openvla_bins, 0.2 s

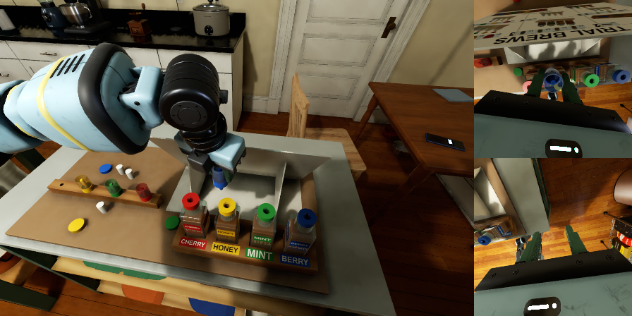R 438 35 322, 0 71 71, 99 11 -11, 49. L -35 30 424, 11 52 85, 88 34 -32, 33. Base. Head -1 45. Camera 574, 0 -71 -71

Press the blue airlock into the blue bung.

128 128 128 128 128 128 113 170 136 114 128 132 132 44 128 128 128 128 128
